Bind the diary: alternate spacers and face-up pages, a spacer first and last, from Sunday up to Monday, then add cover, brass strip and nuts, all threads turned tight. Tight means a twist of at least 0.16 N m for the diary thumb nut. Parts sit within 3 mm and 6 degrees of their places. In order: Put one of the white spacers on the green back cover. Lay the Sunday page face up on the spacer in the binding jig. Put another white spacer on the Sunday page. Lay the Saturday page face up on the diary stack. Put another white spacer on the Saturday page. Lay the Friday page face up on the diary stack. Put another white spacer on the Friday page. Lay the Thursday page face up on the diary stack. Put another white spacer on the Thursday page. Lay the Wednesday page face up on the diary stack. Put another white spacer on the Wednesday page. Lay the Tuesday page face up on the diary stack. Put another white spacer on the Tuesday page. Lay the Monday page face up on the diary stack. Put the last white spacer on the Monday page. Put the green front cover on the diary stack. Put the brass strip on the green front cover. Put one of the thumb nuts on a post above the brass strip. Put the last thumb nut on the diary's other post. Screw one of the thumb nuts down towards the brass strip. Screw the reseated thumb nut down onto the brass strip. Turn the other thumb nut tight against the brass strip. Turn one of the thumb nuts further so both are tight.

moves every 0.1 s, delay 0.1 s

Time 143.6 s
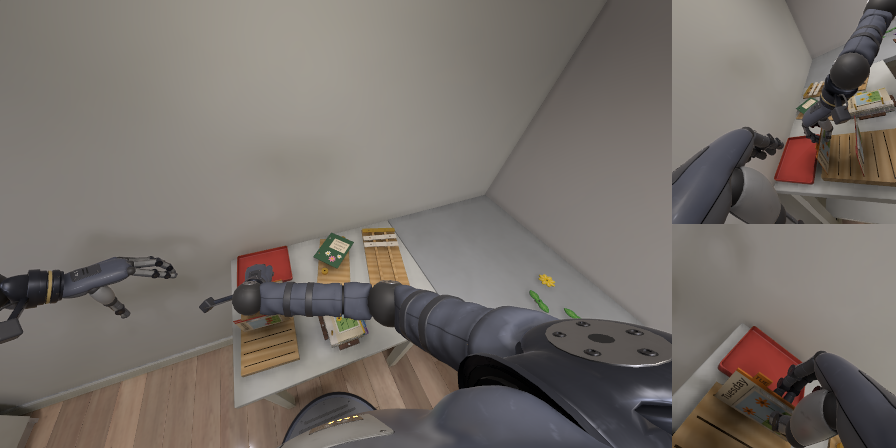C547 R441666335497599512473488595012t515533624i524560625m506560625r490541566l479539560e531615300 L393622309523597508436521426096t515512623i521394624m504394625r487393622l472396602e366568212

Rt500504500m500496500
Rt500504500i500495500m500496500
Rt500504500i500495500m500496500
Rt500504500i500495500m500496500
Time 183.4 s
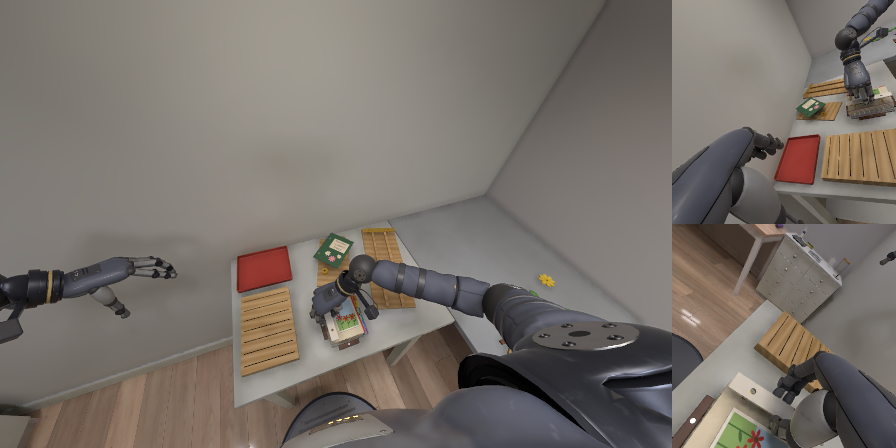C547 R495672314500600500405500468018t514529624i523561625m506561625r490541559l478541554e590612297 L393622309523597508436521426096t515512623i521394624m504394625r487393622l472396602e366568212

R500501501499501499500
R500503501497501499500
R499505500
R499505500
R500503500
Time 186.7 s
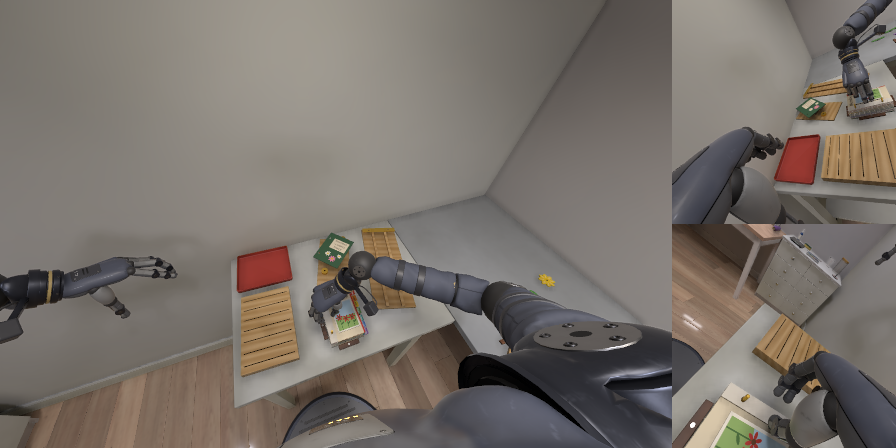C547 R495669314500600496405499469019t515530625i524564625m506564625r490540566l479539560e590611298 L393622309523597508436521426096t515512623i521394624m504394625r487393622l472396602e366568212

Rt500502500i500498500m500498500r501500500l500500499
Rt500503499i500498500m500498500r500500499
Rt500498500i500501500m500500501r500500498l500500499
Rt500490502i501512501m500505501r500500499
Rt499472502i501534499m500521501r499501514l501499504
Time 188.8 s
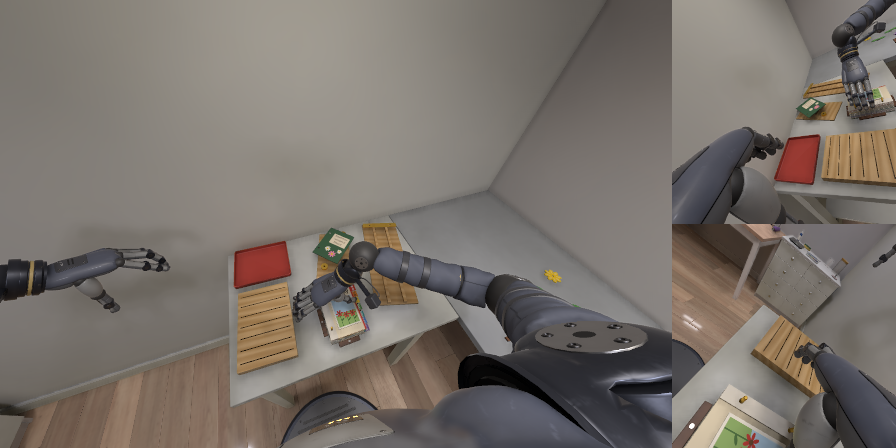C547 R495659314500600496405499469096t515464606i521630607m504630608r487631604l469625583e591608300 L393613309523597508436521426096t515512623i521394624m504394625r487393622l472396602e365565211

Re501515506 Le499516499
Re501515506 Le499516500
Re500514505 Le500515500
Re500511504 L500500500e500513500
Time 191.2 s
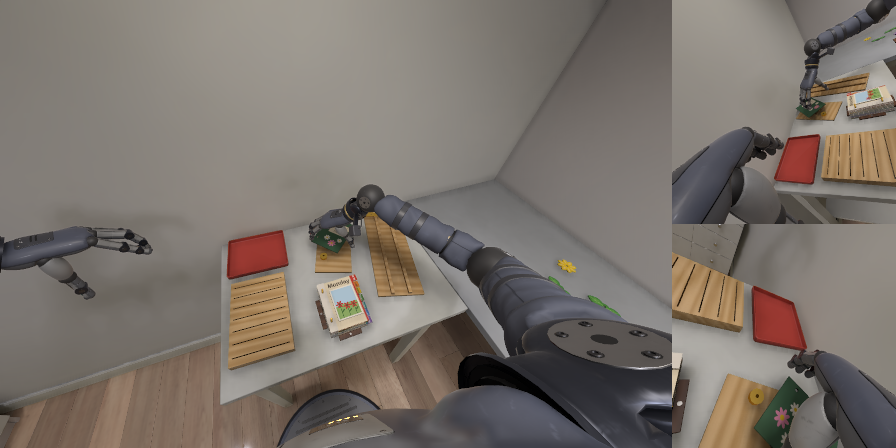C547 R498645368499600498405500530096t515477618i521614619m504616620r487616616l472613596e583601312 L393597309523597508436521426096t515512623i521394624m504394625r487393622l472396602e365562211

R502505543500516500500t500501500i500500501m500499500
R501510528501510500500
R501514512501504500500t500499500i500501499
R500510503
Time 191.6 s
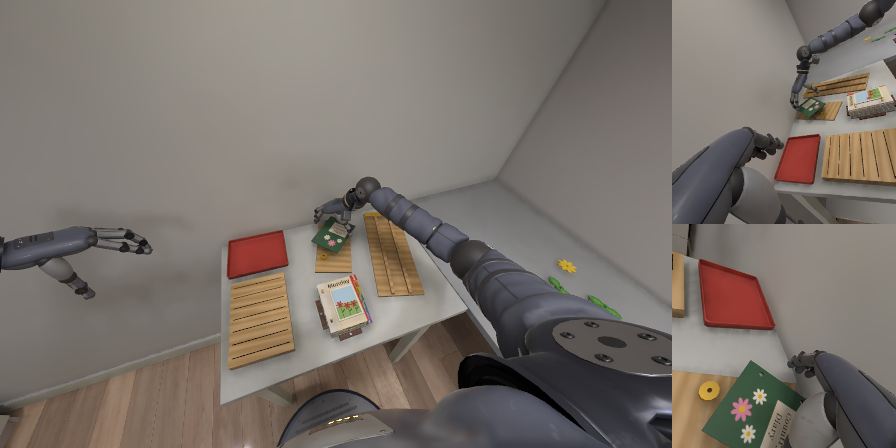C547 R499648383499600498412500548096t515479618i521614620m504615620r487616616l472613596e575601316 L393597309523597508436521426096t515512623i521394624m504394625r487393622l472396602e365562211

hold
R500500499
hold
hold
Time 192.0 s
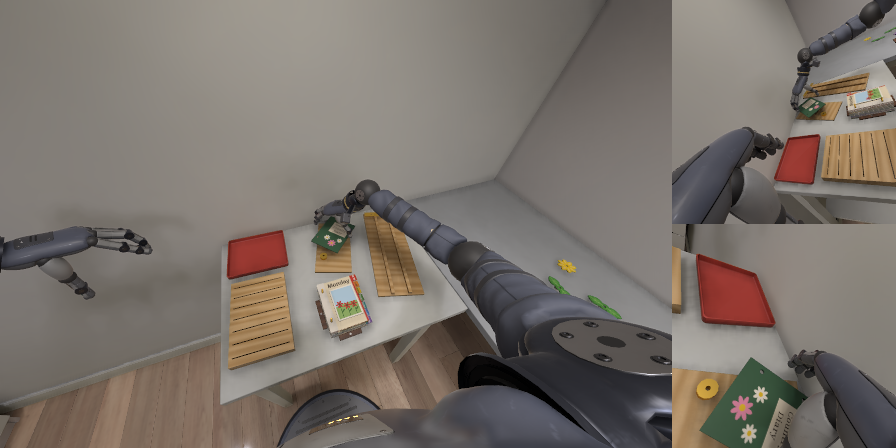C547 R499650383499600498412500548096t515479618i521615619m504615620r487616616l472613596e574601316 L393597309523597508436521426096t515512623i521394624m504394625r487393622l472396602e365562211

hold
R501505500500501500500
R501510501
R501513501500501499500
R500513500
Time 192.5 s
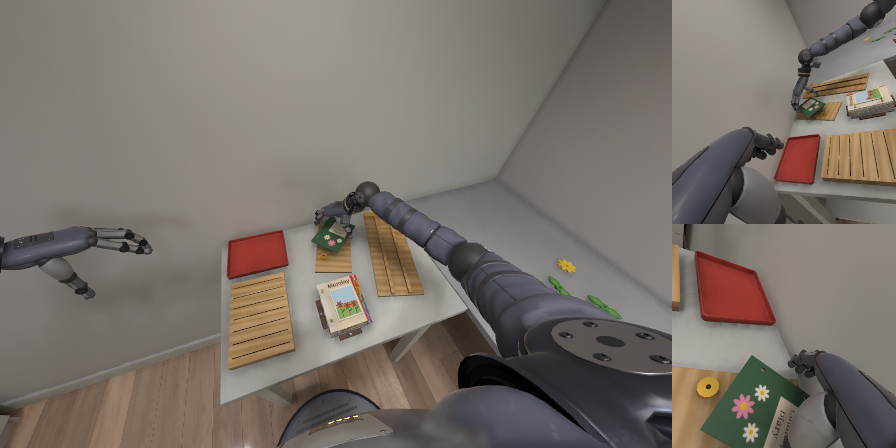C547 R499652383499600498413500549096t515479618i521615619m504615620r487616616l472613596e574602316 L393597309523597508436521426096t515512623i521394624m504394625r487393622l472396602e365562211

R500512499
R500509499
R500505500
hold
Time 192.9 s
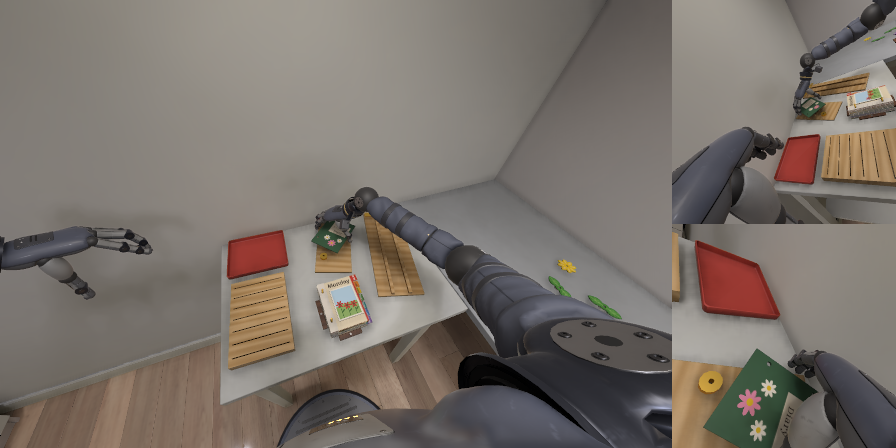C547 R499657383500600498413501549096t515479618i521615619m504615620r487616616l472613596e573603315 L393597309523597508436521426096t515512623i521394624m504394625r487393622l472396602e365562211

hold
Rt500503502i500497502m500496503r500496502l500496503
Rt500511506i500490506m500488505r500489505l500490507
Rt500512506i500489506m500488505r500489505l500490507
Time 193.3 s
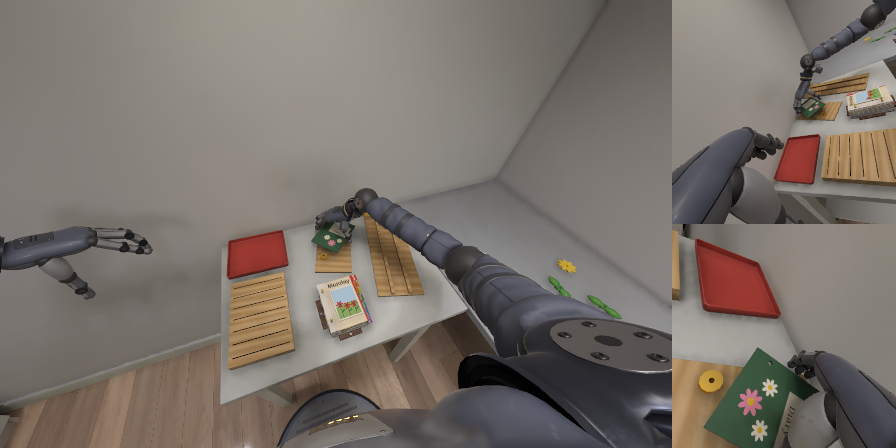C547 R499657383500600498413501549096t515481619i521613620m504613622r487613617l472610598e573604315 L393597309523597508436521426096t515512623i521394624m504394625r487393622l472396602e365562211

Rt500507502i500494502m500499500r500494503l500495503
Rt500506501i500498500m500501500r500497501l500498501
Rt500510502i500498500m500499500r500498501
Ri500497501
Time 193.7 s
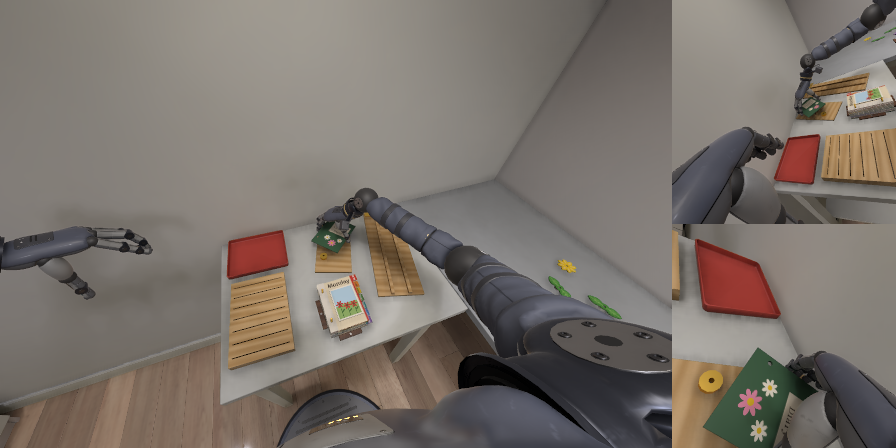C547 R499657383500600498413501549096t515486622i521608623m504608624r487606621l472600605e573604315 L393597309523597508436521426096t515512623i521394624m504394625r487393622l472396602e365562211

hold
Rt499507502
Ri500495502
Rr500498501
R500499500
R500491500
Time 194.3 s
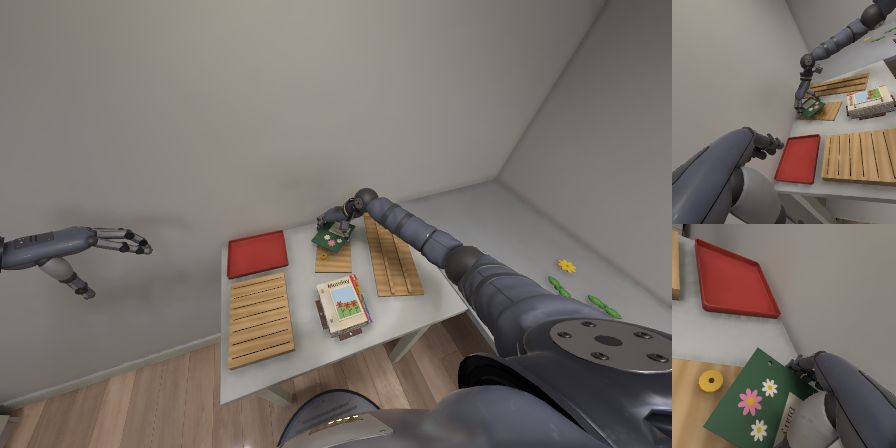C547 R499657383500600498413501549096t515487622i521608623m504607624r487607621l472600605e573604315 L393597309523597508436521426096t515512623i521394624m504394625r487393622l472396602e365562211

R501482497500499500500t499508502i500496501m500499500r501499500
R502478484501494500500
R503478468500489500500
R505482455500486500500 L501499499
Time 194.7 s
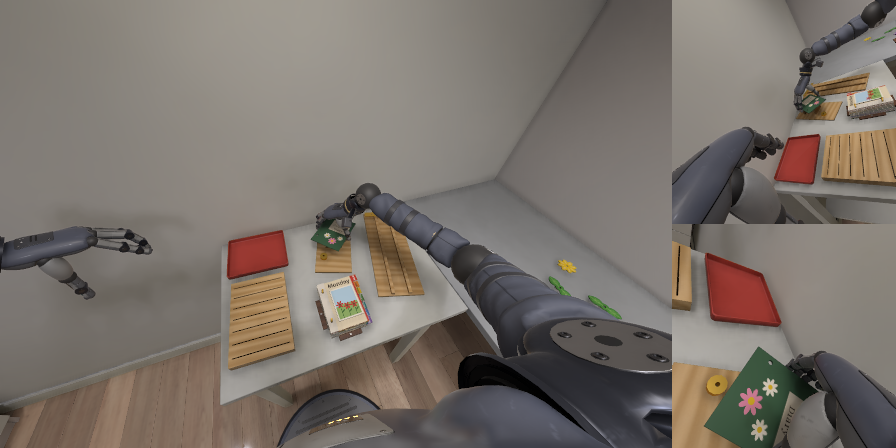C547 R500650379500600499410500544096t515487622i521608623m504608624r488608621l472600605e576602314 L393597309523597508436521426096t515512623i521394624m504394625r487393622l472396602e365562211

R505485448500484500500
R506488445500482500500t500507502m500498501r500499500
R505489445500481500500e527494489
R505492445499481500500
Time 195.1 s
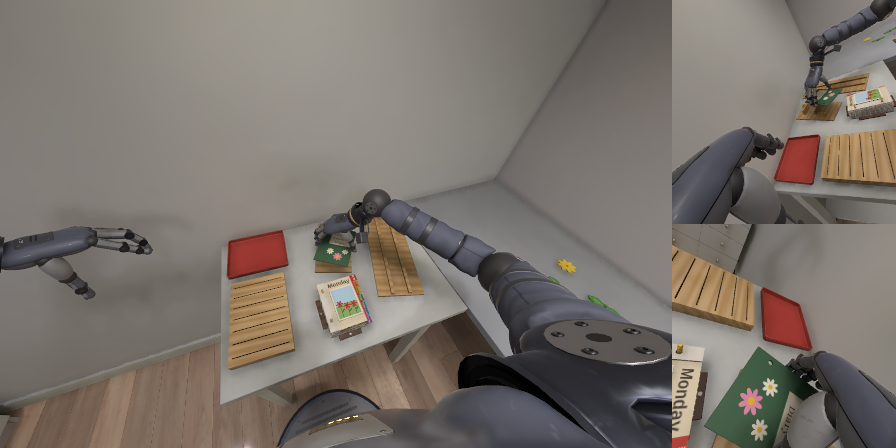C547 R502644357500600500402500521096t515487622i521608623m504608625r488608621l472600605e588602309 L393597309523597508436521426096t515512623i521394624m504394625r487393622l472396602e365562211

R505495445499480500500r499500500
R505498445499479500500
R506501445498478500500
R505502448498479500500
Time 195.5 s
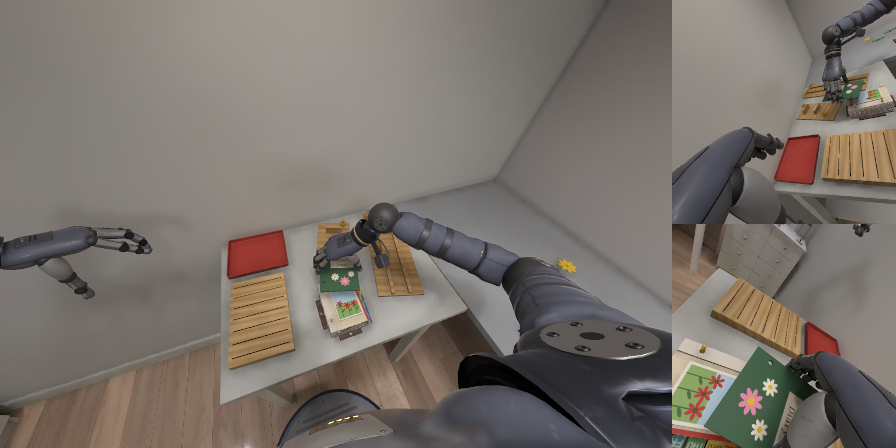C547 R504642334500600500400500491096t515487622i521608623m504608625r487608621l472600604e597600305 L393597309523597508436521426096t515512623i521394624m504394625r487393622l472396602e365562211

R504504454498482500500
R503509470499488500500
R502513487499494499500
R500510497
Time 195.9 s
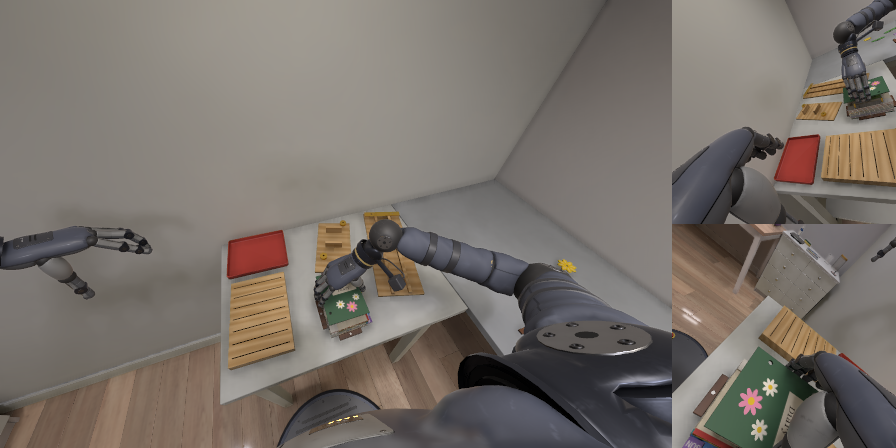C547 R506645318501600499405500469096t515487622i521608623m504608625r487608621l472601604e601600301 L393597309523597508436521426096t515512623i521394624m504394625r487393622l472396602e365562211

R500504499
hold
hold
hold
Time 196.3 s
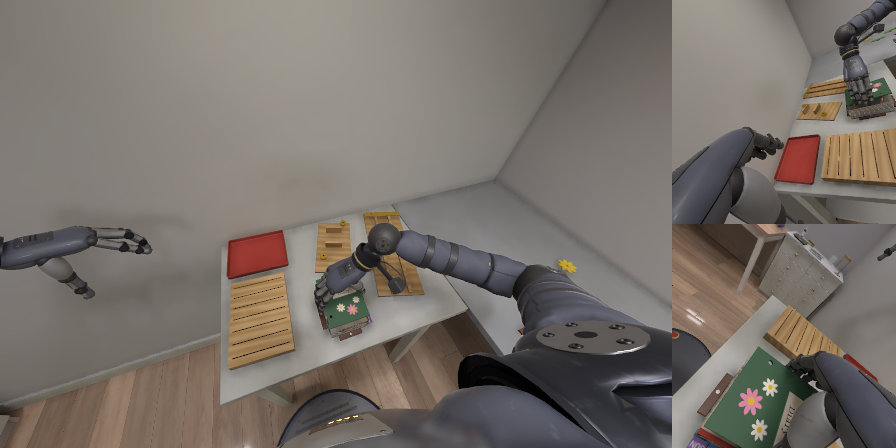C547 R506646317501600498405501468096t515487622i521608623m504608625r487608621l472601604e601600301 L393597309523597508436521426096t515512623i521394624m504394625r487393622l472396602e365562211

R500502500501500501500
R500505501502500501500
R501506500502500501500
R501506500502500501500i500495502r501500500
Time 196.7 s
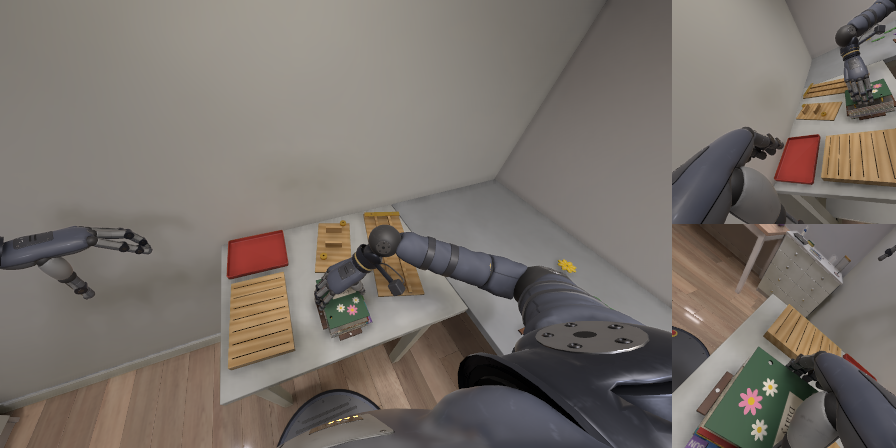C547 R506648317500600500405500468096t515487622i521608623m504608625r487608621l472601604e601601300 L393597309523597508436521426096t515512623i521394624m504394625r487393622l472396602e365562211

R500506499
R500505500
R500503500
hold
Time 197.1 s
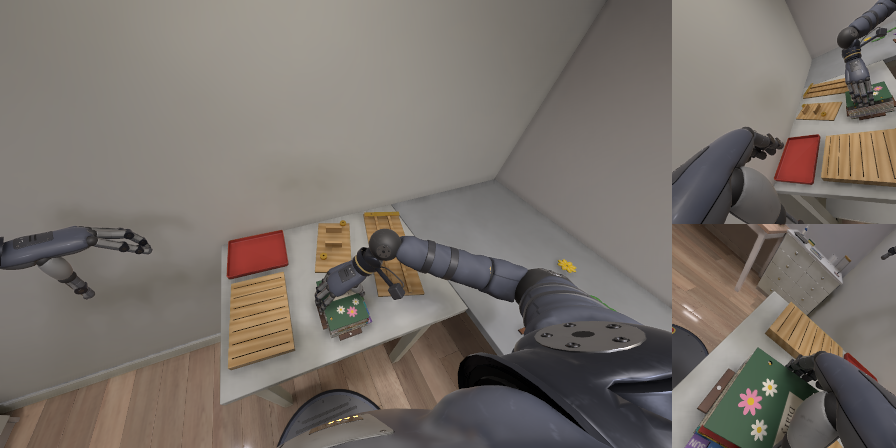C547 R506650317500600501405500468096t515487622i521608623m504608625r488608621l472601604e601601299 L393597309523597508436521426096t515512623i521394624m504394625r487393622l472396602e365562211

hold
hold
R500502500
R500505501499500499500
R500507501
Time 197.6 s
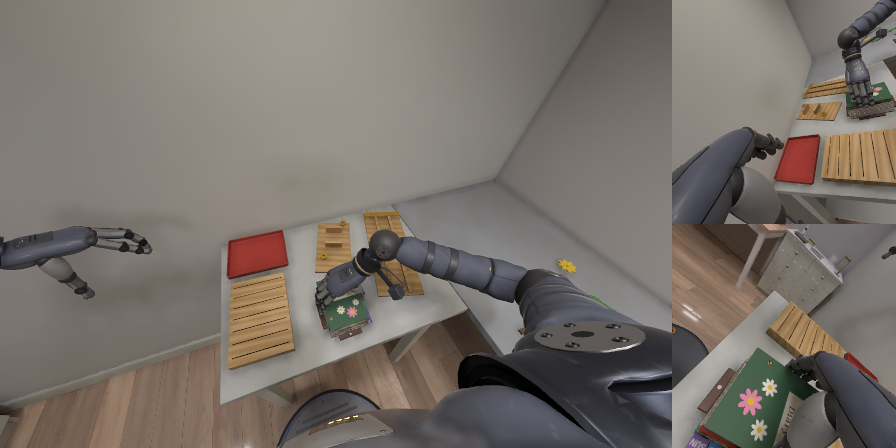C547 R506651317500600501405500468096t515487622i521608623m504608625r488608621l472601604e601601299 L393597309523597508436521426096t515512623i521394624m504394625r487393622l472396602e365562211

R499507500499500499500t500505501i500496501
Rt500502500i500499500m500499500l500501500
R500501500t500499500i500501500m500501500r500501500
Rt500498500i500502499m500503499r500503499l500502499
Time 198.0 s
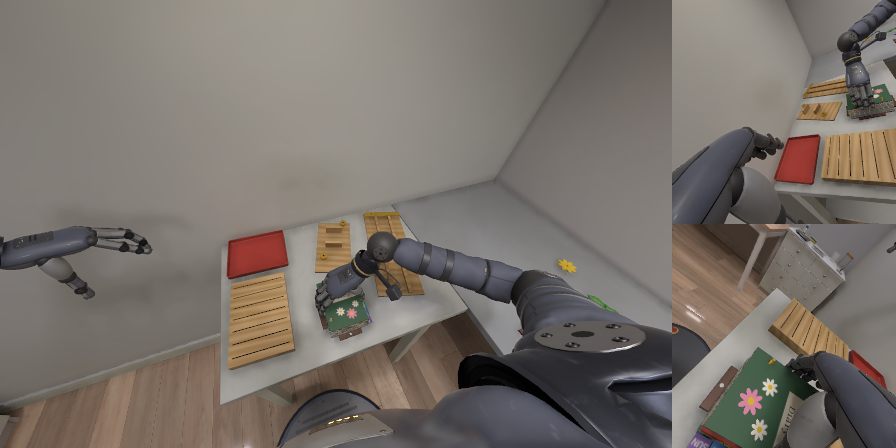C547 R506653317501600500405501468096t515487622i521609622m504608625r488608621l472601604e600602299 L393597309523597508436521426096t515512623i521394624m504394625r487393622l472396602e365562211

Rt500497499i500503498m500504498r500504498l500503499
Rt500497499i500504497m500505497r500505497l500503498
Rt500492495i500508495m500507495r500507495l500508494
Rt500494496i500504497m500503497r500504497
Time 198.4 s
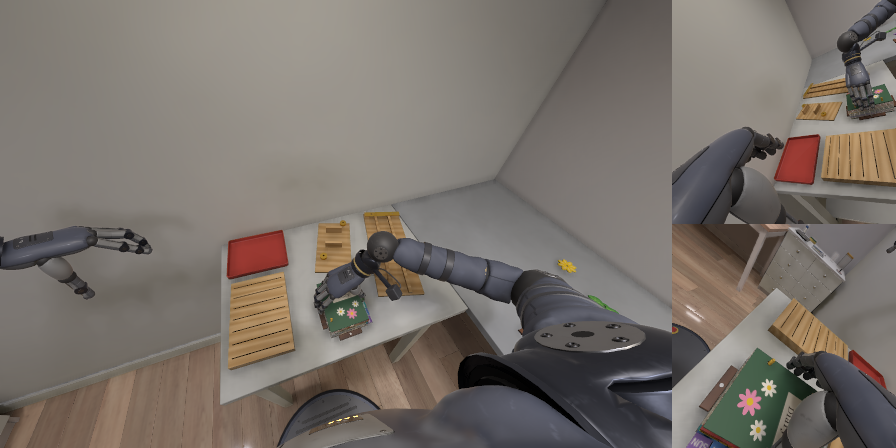C547 R506653317501600500405501468096t515483621i521613620m504613622r488614618l472603603e600602299 L393597309523597508436521426096t515512623i521394624m504394625r487393622l472396602e365562211

Rt500497497i499500500m500501499r500500499
Rt500501500i500498502m500499501r500498501l499506496
Rr500499501l499504497
hold
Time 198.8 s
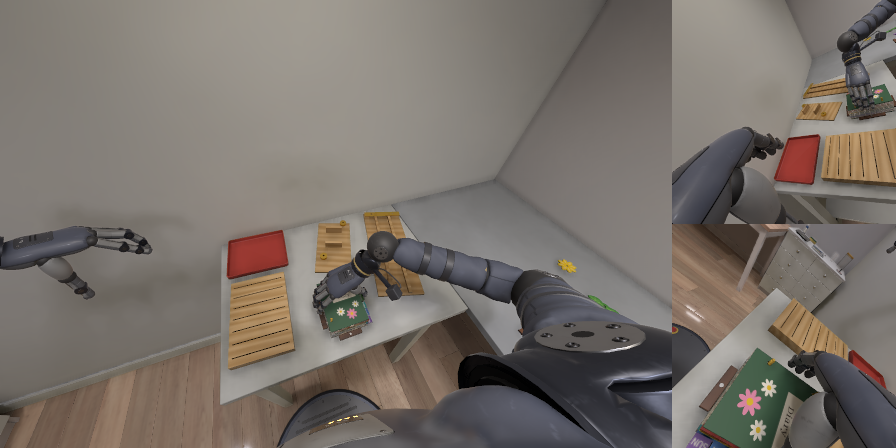C547 R506653317501600500405501468096t515479618i521615619m504615620r488615616l472610598e600602299 L393597309523597508436521426096t515512623i521394624m504394625r487393622l472396602e365562211

Rl500501499
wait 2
R500495500
R500488500
R501482500
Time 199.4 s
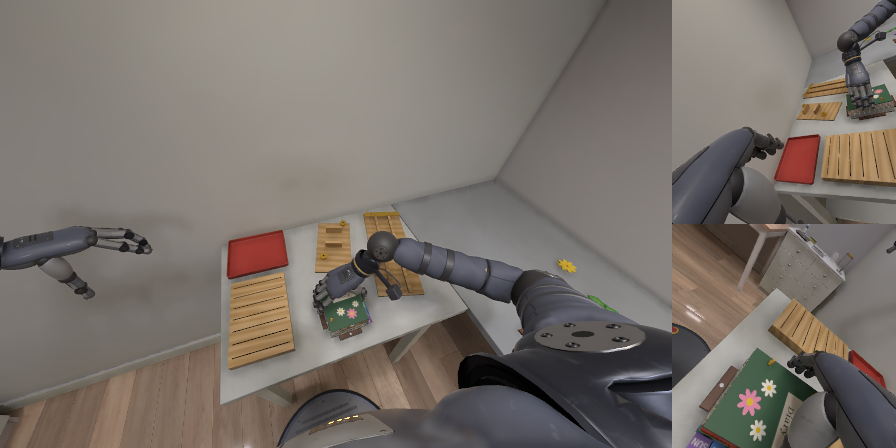C547 R506652317501600500405501468096t515480618i521614620m504615621r488615617l472612597e600602299 L393597309523597508436521426096t515512623i521394624m504394625r487393622l472396602e365562211

R501479499
R500481500
R500485500
R500492500
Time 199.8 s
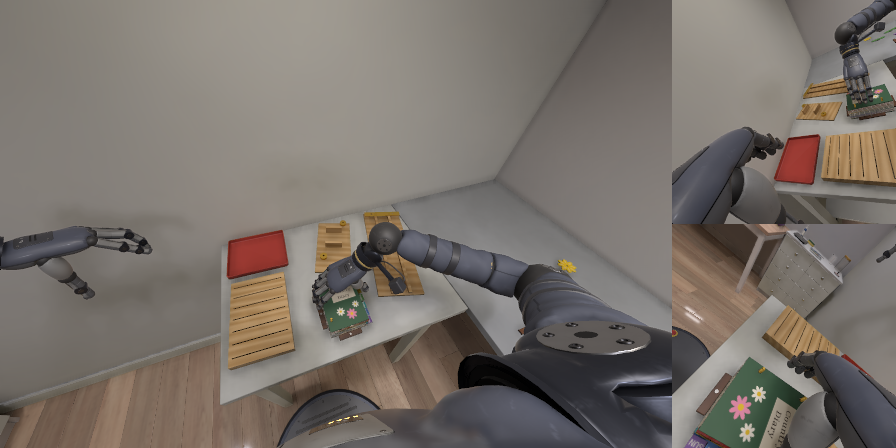C547 R506644317501600500405501468096t515479618i521614620m504615621r488615617l472612597e601600301 L393597309523597508436521426096t515512623i521394624m504394625r487393622l472396602e365562211

hold
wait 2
Rt500501500i499499500m500493501r500498501
Rt500503502i497496502m500467499r499481503l501492505
Rt500506504i495494503m501443481r500442491l503462510
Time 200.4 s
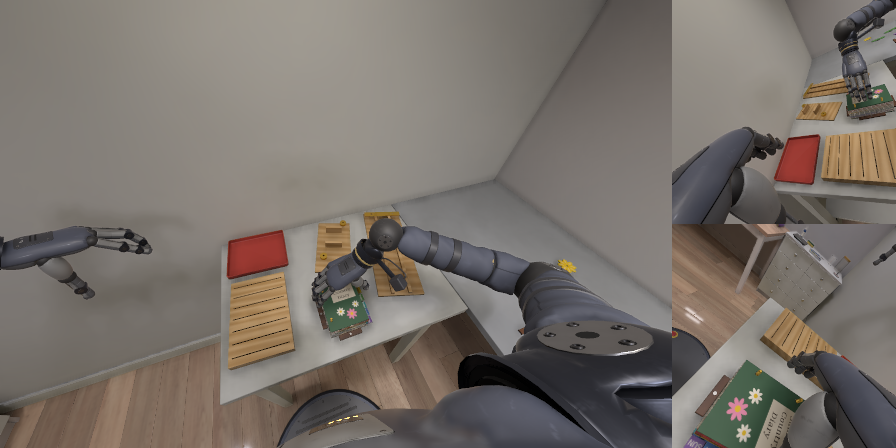C547 R506642317501600500405501468096t515480618i521614620m504613621r488615617l472612597e601599301 L393597309523597508436521426096t515512623i521394624m504394625r487393622l472396602e365562211

Rt500507504i495493503m502443460r502433465l506434491
Ri497495502m501466459r502453450l506441461
Rm501488475r502484462l505471456
Rl501495473
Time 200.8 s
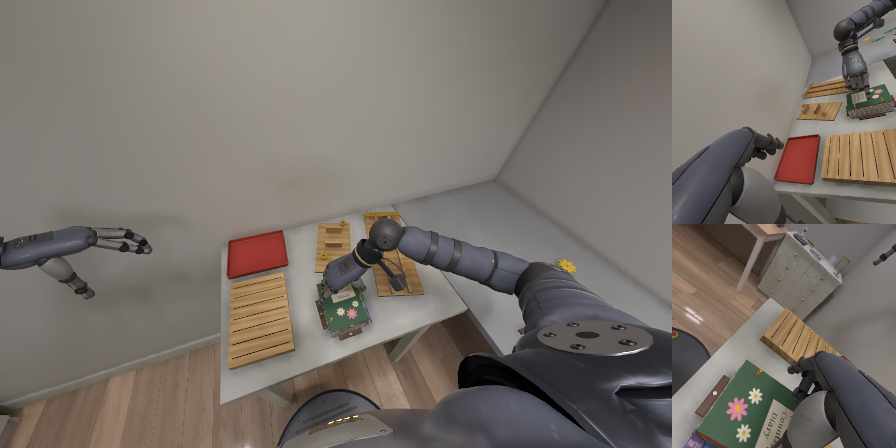C547 R506642317501600500405501468075t515486623i515607623m506546585r489543584l478544587e601599301 L393597309523597508436521426096t515512623i521394624m504394625r487393622l472396602e365562211

Rm500499496
Rr500500498
hold
R502500502500502500500t500510502i500488502
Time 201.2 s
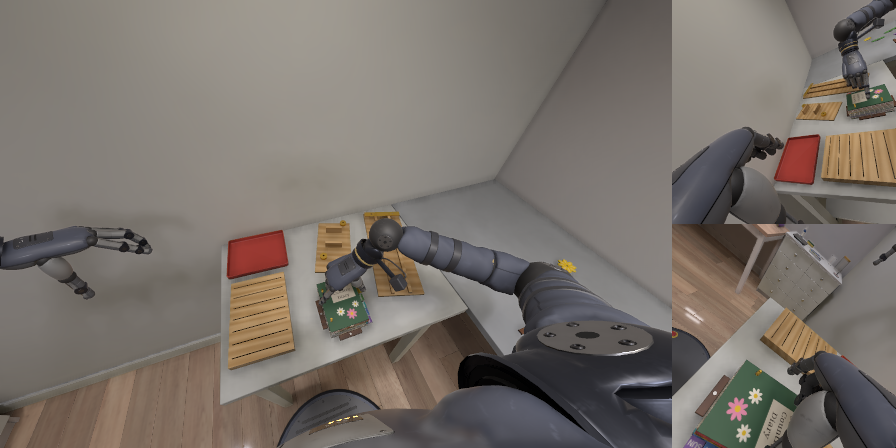C547 R506642317501600500405501468072t515488623i515606624m506543574r490540567l479539560e601599301 L393597309523597508436521426096t515512623i521394624m504394625r487393622l472396602e365562211

R505499509500506500500t500516501i500482499
R509499519500512500500t500514499i500485496
R515499531500520500500t500510494i500488486
R521499540500526500500t500510488i501489485
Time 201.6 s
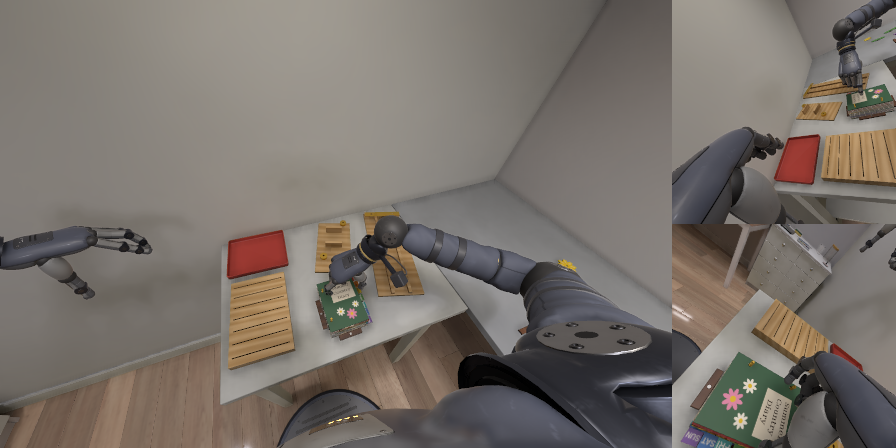C547 R509642323501600500402501481046t515504623i515587621m506543574r490540567l479539560e603598301 L393597309523597508436521426096t515512623i521394624m504394625r487393622l472396602e365562211

R523498545500529501500t500511485i501490489
R524498548501531501500t501512488i501491496
R524499548501531500500t501510494i500497499
R523499548500531500500t500502498i500497500
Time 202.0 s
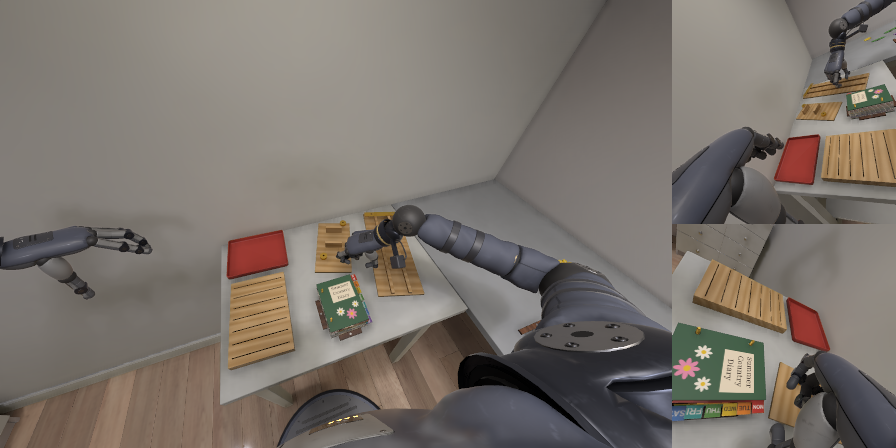C547 R518641343500600500403500525025t516518608i516573608m506543574r490540567l479539560e609594298 L393597309523597508436521426096t515512623i521394624m504394625r487393622l472396602e365562211

R524499548500531500500t500499499
R524500548501531500500t500500499i501496499m500500499r500500498l500500498
R523502548501530499500t500503500i500499500m500501500r500500499l500500499
R523503548501529499500t500501500i500498499
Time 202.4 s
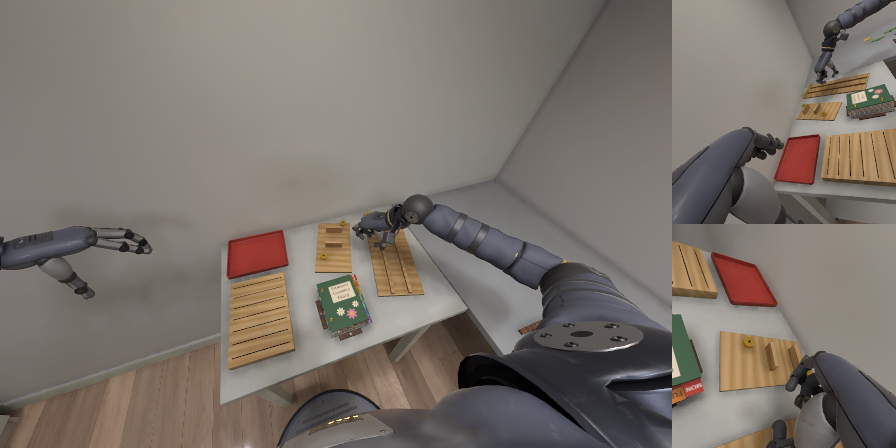C547 R529641363500600499424500565021t516520606i517570607m506543573r490540565l478539559e609593298 L393597309523597508436521426096t515512623i521394624m504394625r487393622l472396602e365562211

R523506547501527500500i500501500r500500501
R524508547500526500500t501501500l501500501
R524511547500525499500
R523511547501524499500
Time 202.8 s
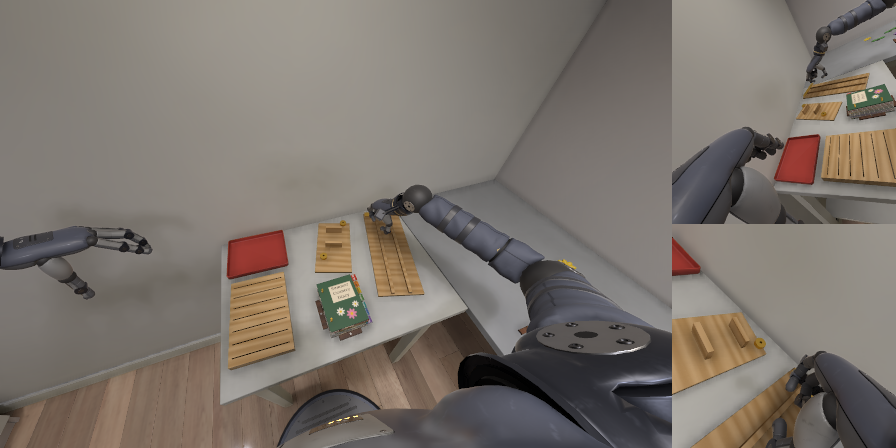C547 R539644384499600499456501590020t517522606i517571607m506544574r490540566l479539560e604597301 L393597309523597508436521426096t515512623i521394624m504394625r487393622l472396602e365562211

R523512546501523499500
R522513545500522499500
R517517540500518499500
R511520532501513499500
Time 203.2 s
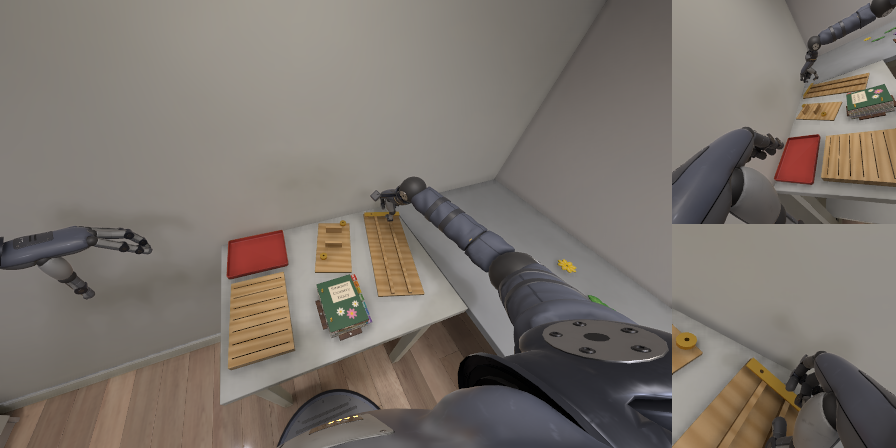C547 R549650403499600499488501599020t517522606i517571607m506544574r490540566l479539560e593600308 L393597309523597508436521426096t515512623i521394624m504394625r487393622l472396602e365562211

R503521521501507499500
R498517511
R497509503
hold
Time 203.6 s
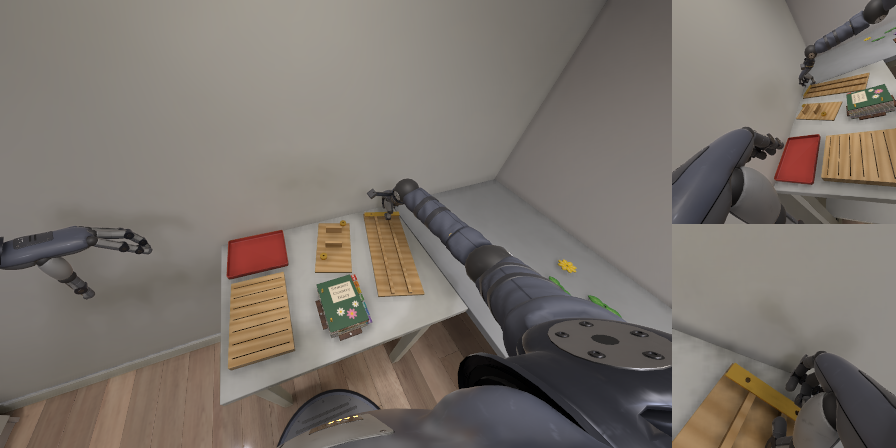C547 R551657411500600499497501600020t517523606i517571607m506544574r490540566l479539560e583601313 L393597309523597508436521426096t515512623i521394624m504394625r487393622l472396602e365562211

hold
R500500500
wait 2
R499500500
hold
R499500500
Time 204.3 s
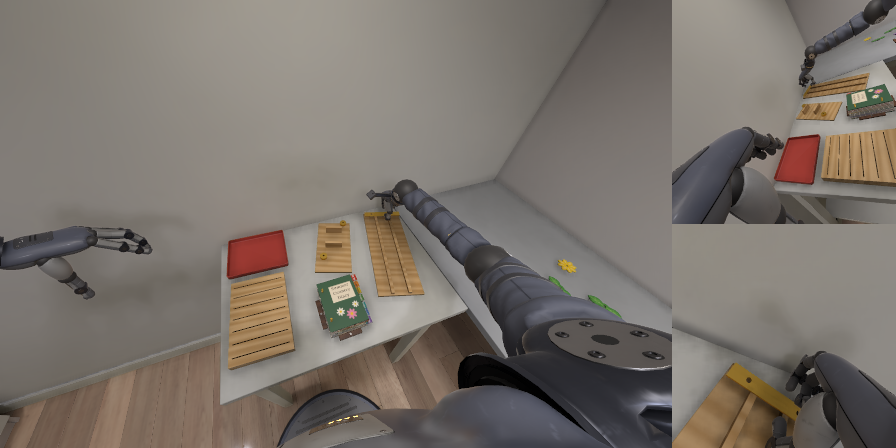C547 R551658411500600500496500600020t517522606i517571607m506544574r490540566l479539560e582601313 L393597309523597508436521426096t515512623i521394624m504394625r487393622l472396602e365562211

hold
hold
R498506505
R497511509500499500500
R497514507
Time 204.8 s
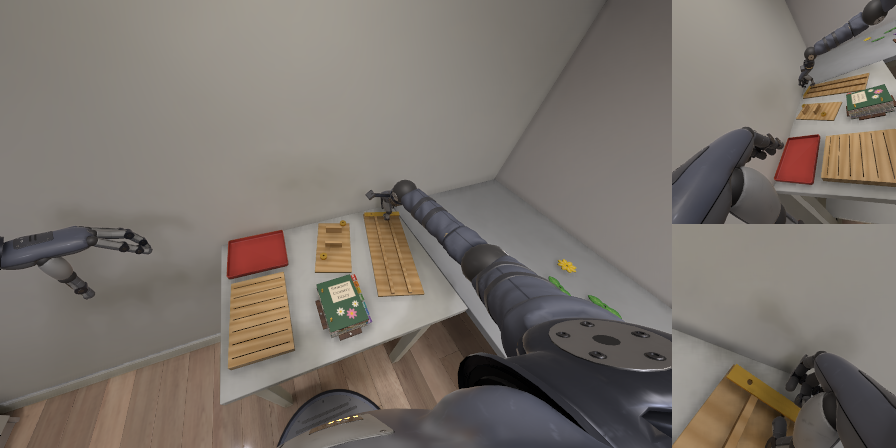C547 R550659413500600500496500600020t517522606i517571607m506544574r490540566l479539560e581601314 L393597309523597508436521426096t515512623i521394624m504394625r487393622l472396602e365562211

R499514503
R500509500
hold
hold
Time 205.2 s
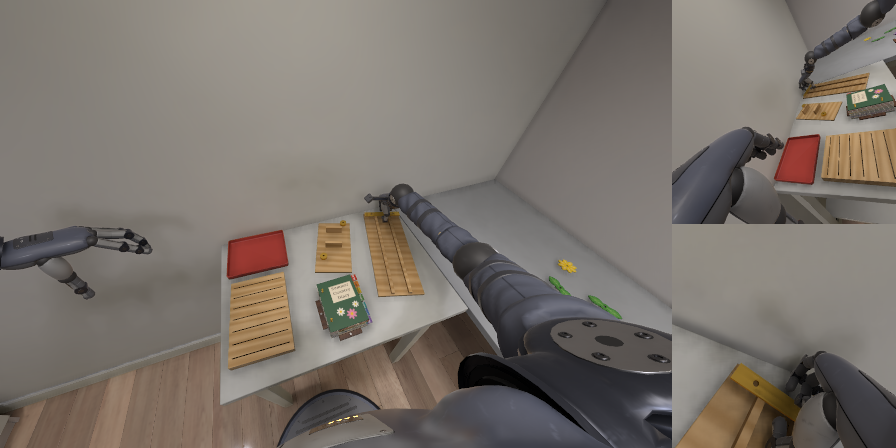C547 R549664414500600500496500600020t517522606i517571607m506544574r490540566l479539560e577601315 L393597309523597508436521426096t515512623i521394624m504394625r487393622l472396602e365562211

hold
Rt501508500i501492500
Rt500512500i501488501
Ri501490500
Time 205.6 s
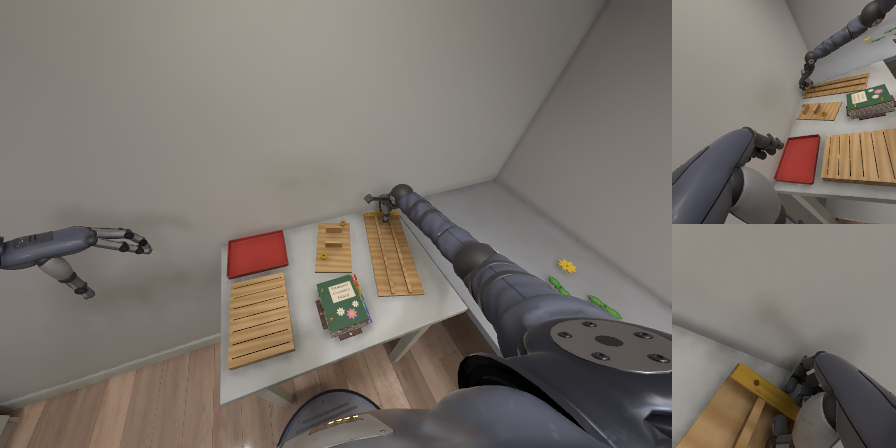C547 R549664414500600500496500600013t518527607i518566608m506544574r490540566l479539560e577601315 L393597309523597508436521426096t515512623i521394624m504394625r487393622l472396602e365562211

Rt500505500
Rt500496499i500498498r500500499l500500499
Rt500498498i501495497m500500498r500500497l500500498
Rt500502497i501493496m500500497l501500497
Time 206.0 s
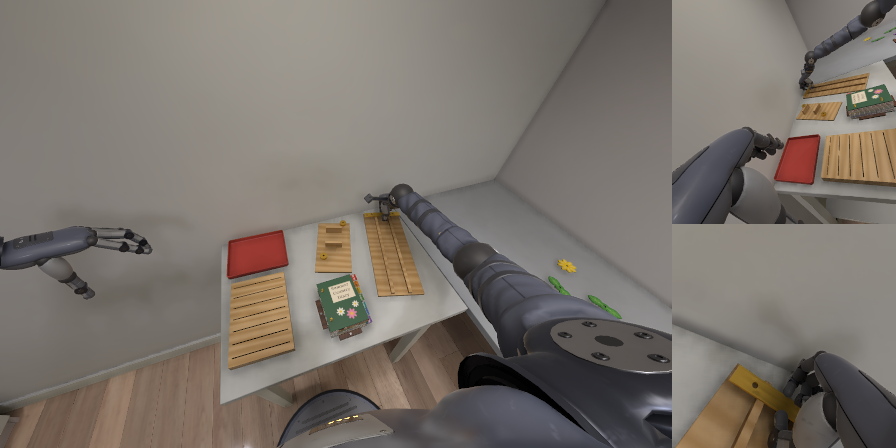C547 R549664414500600500496500600009t517529607i518562608m506544574r490540566l479539559e577601315 L393597309523597508436521426096t515512623i521394624m504394625r487393622l472396602e365562211

Ri501495498m500500497r500500497
Rt501504499i501495499m500500497r500500497l501501497
Rt501502499i501496499m500500497r500500497
Rm500500497l500501498
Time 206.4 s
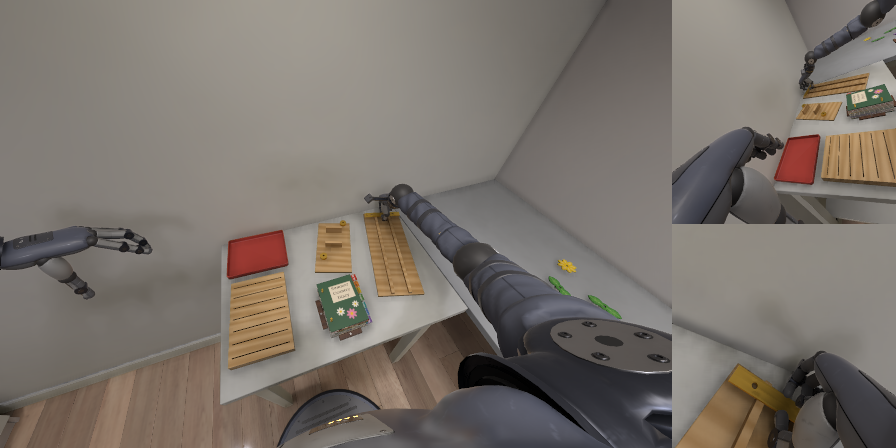C547 R549664414500600500496500600007t518530606i518561608m506544569r490540562l479540556e577601315 L393597309523597508436521426096t515512623i521394624m504394625r487393622l472396602e365562211

Rr500501498
hold
R501496499
R501488497
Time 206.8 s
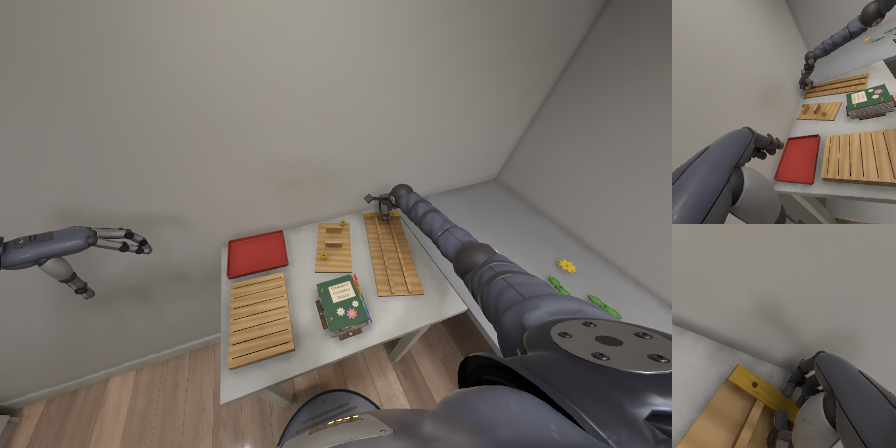C547 R549664414500600500496500600007t518530606i518561608m506544567r490541560l479540554e577601315 L393597309523597508436521426096t515512623i521394624m504394625r487393622l472396602e365562211

R497479491500497501500
R491473481500491501500
R486473473499486500500
R483474469498483500500e526493491
